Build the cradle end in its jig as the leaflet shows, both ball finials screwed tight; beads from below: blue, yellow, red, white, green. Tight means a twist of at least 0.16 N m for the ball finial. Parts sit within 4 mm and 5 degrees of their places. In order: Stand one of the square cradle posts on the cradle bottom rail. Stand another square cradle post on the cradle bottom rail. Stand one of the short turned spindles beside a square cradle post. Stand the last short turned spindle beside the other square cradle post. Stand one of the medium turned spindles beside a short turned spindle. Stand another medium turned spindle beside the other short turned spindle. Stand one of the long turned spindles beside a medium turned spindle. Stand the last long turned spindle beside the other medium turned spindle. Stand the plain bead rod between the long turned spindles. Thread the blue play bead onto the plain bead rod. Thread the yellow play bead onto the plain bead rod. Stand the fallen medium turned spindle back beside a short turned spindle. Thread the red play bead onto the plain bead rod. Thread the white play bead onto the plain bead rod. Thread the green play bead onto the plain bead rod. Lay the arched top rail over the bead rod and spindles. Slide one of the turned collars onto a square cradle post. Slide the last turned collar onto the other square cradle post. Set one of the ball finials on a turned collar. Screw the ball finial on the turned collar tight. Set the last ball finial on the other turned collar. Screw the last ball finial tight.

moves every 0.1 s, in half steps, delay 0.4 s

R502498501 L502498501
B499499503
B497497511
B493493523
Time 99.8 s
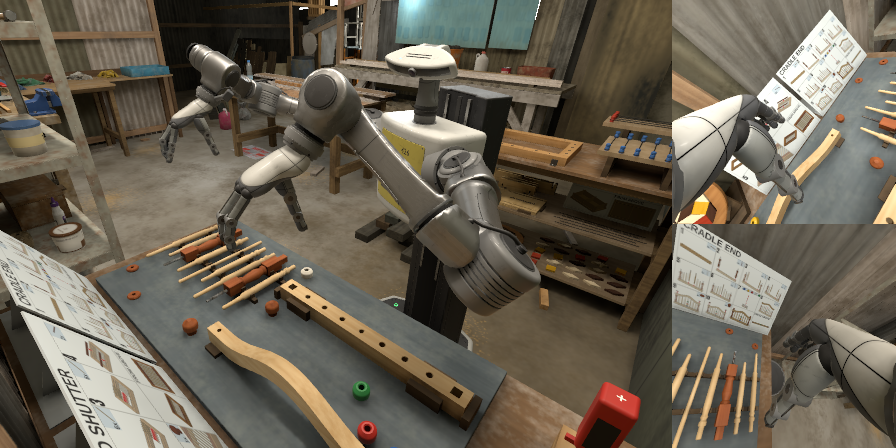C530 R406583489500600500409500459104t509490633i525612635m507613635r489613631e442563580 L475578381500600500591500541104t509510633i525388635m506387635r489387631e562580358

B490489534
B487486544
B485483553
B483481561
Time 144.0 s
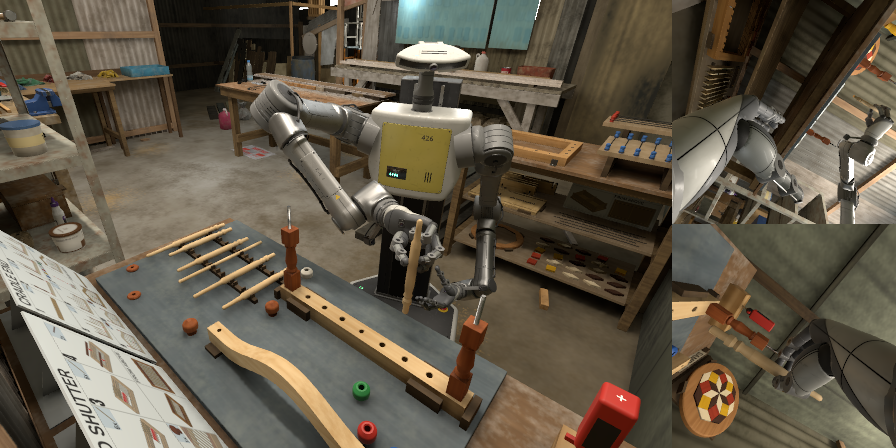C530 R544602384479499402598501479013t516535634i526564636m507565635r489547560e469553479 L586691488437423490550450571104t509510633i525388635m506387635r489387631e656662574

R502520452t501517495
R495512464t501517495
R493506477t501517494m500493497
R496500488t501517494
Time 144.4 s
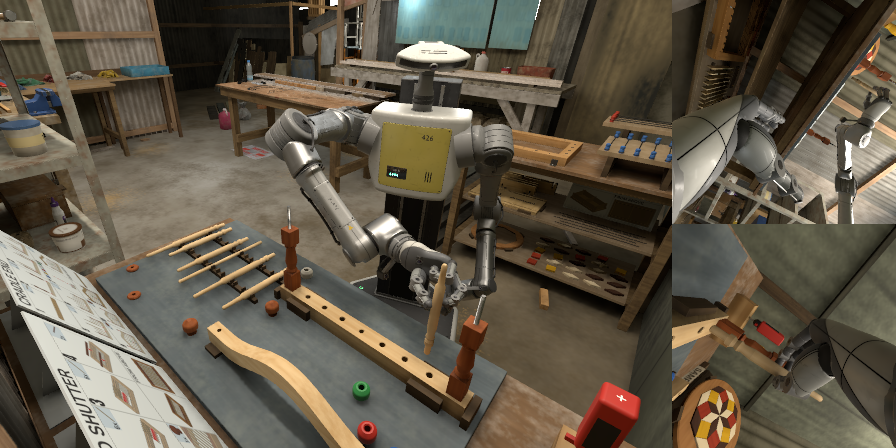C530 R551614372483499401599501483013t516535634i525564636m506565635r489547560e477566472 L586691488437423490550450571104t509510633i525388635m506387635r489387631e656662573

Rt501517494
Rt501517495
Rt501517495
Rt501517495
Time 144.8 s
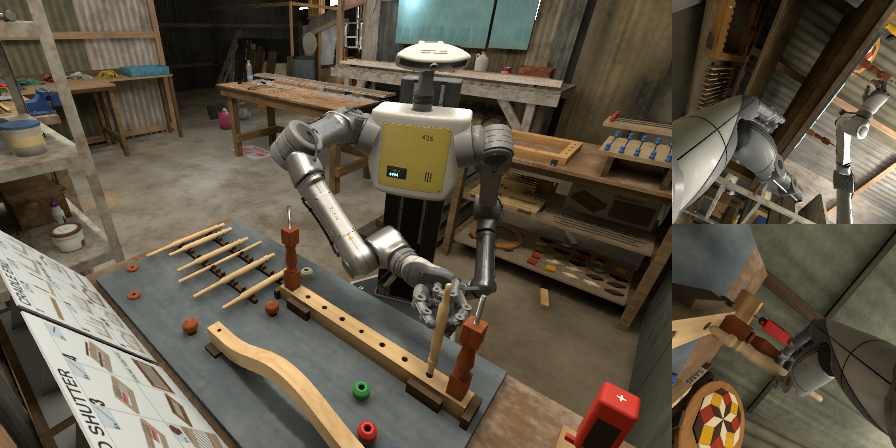C530 R550615366483500401599500483013t516535634i525564636m506565635r489547560e479570471 L586691488437423490550450571104t509510633i525388635m506387635r489387631e656662573

Rt501517495
Rt501517494
Rt501517494
Rt501517494
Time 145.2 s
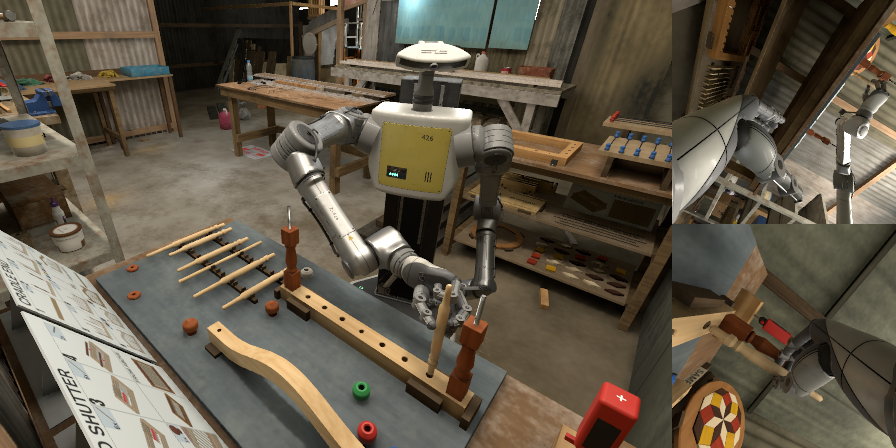C530 R551615366483500401599500483013t516535634i525564636m506565635r489547560e479570471 L586691488437423490550450571104t509510633i525388635m506387635r489387631e656662573

Rt501517495
R498498503t501517495
R497498505t501517495
Rt501517495
Rt501517494
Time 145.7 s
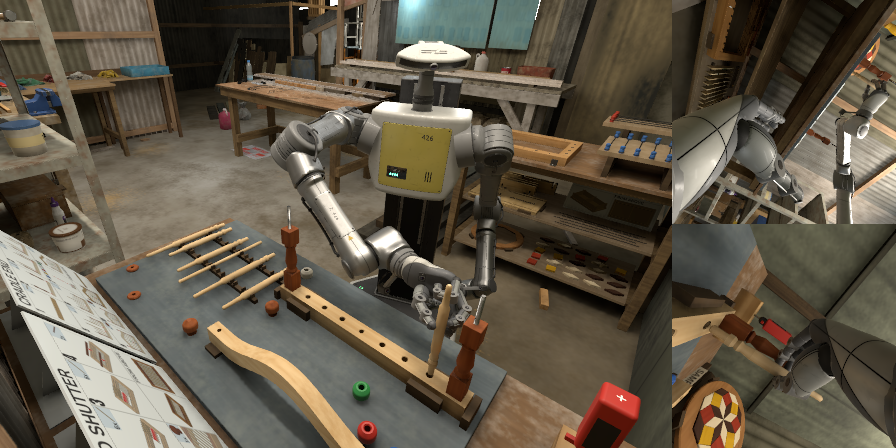C530 R550615366483500401599500483013t516535634i525564636m506565635r489547560e479570471 L586691488437423490550450571104t509510633i525388635m506387635r489387631e656662573

Rt501517494
Rt501517494
Rt501517495
R501500503t500517495
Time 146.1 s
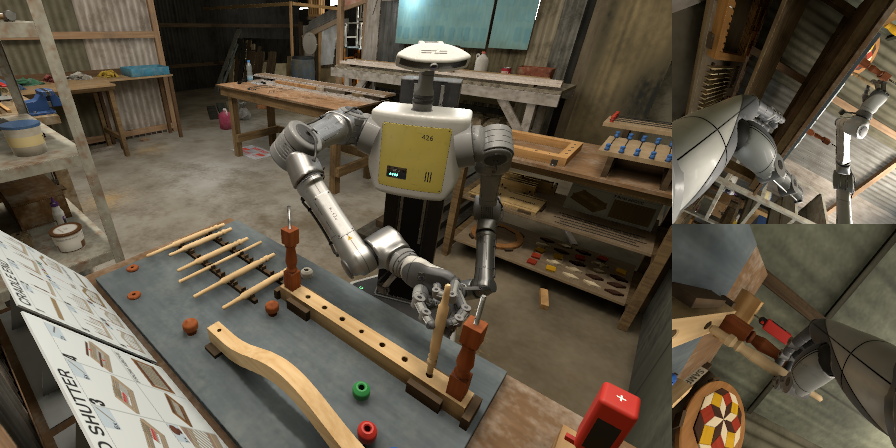C530 R550615366483500401599500483013t516535634i525564636m506565635r489547560e479570471 L586691488437423490550450571104t509510633i525388635m506387635r489387631e656662573

R501502503499500502500t500517495
R501504503t500517494i499491497
R501506503t500517494
R501508503t500517494e507504497
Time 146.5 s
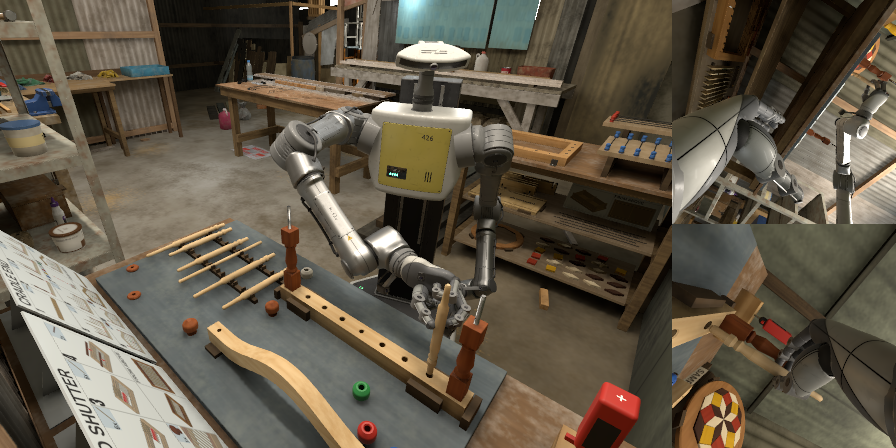C530 R550616366483500401599500483013t516535634i525564636m506565635r489547560e479571471 L586691488437423490550450571104t509510633i525388635m506387635r489387631e656662573

R501510503t500517495
R501508503t500517495
R499508502t500517495
R499508502t500517495
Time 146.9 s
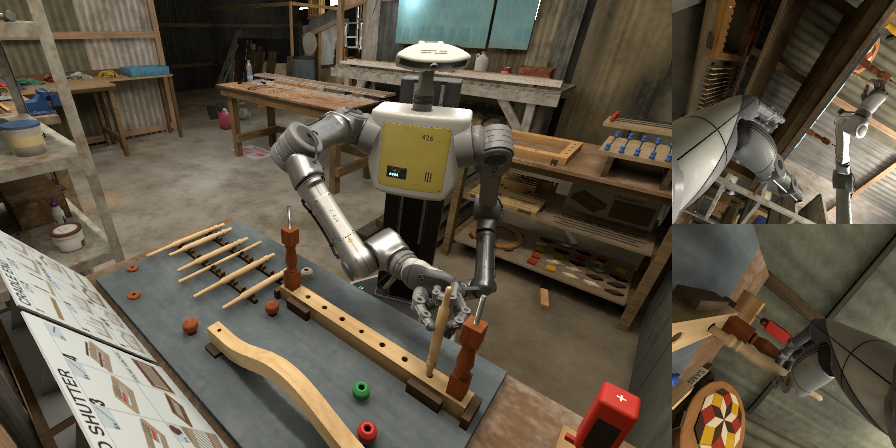C530 R550617366483500401599501483013t516535634i526564636m506565635r489547560e479571471 L586691488437423490550450571104t509510633i525388635m506387635r489387631e656662573

R499508502t500517495
R498508503t500517494
R498508503t500517494
R501508503t500517494
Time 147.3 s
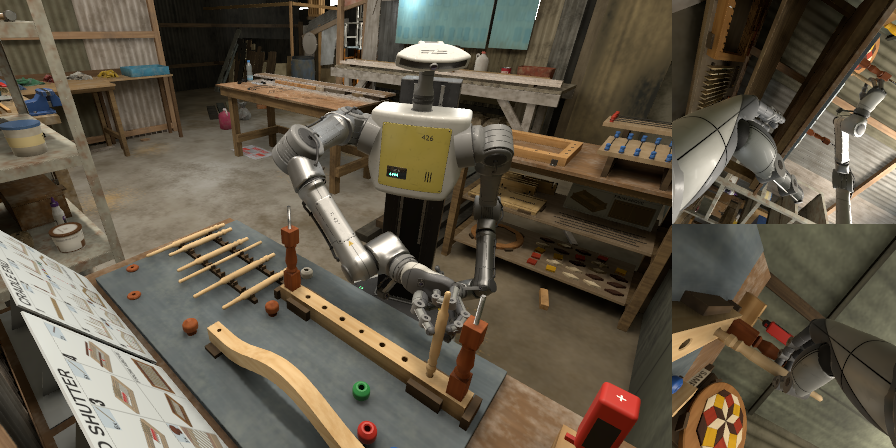C530 R551620366483500401599501483013t516535634i526564636m506565635r489547560e480573470 L586691488437423490550450571104t509510633i525388635m506387635r489387631e656662573

R501508503t500517495i498490497
R499506502t500517495
R499504502t500510497i499494498m500496498
Rt500502500i500499500m500499500
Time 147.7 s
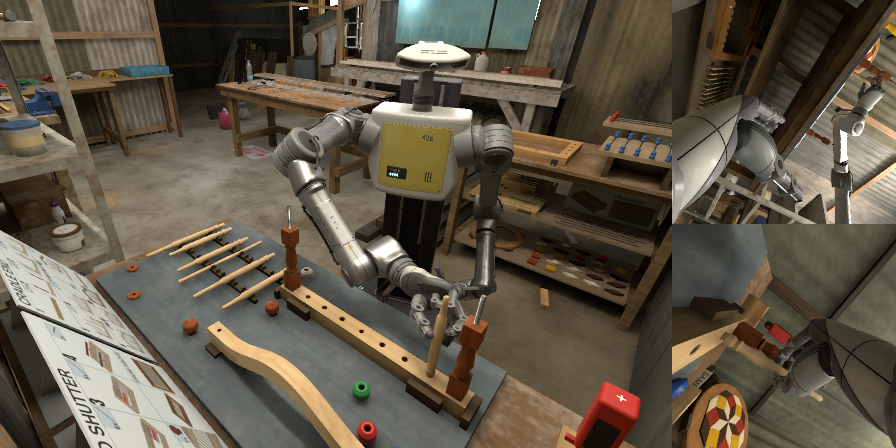C530 R551622366483500401599501483013t516535634i526564636m506565635r489547560e480575470 L586691488437423490550450571104t509510633i525388635m506387635r489387631e656662573

Rt500499500i500501500m500501500
hold
Rt500500499i500501499m500501499
Rt500500499i500501500m500501500
